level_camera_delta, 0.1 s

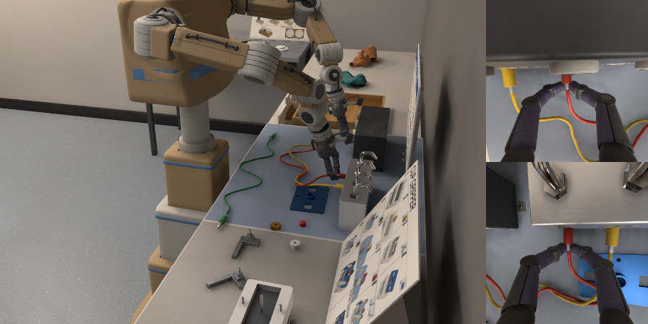R 270 740 1343, 35 93 12, -32 24 -92, 3, tips 0 -8 145, 0 11 146. L 349 744 1597, 26 94 -20, -29 -12 -95, 3, tips 0 10 145, 0 -9 146. Base. Camera 1647, -1 46 89, 100 2 0

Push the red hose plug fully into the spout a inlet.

R499499500500500500497t500499498i500494496 L499500499500500500497t500504500i500498500 B500500500
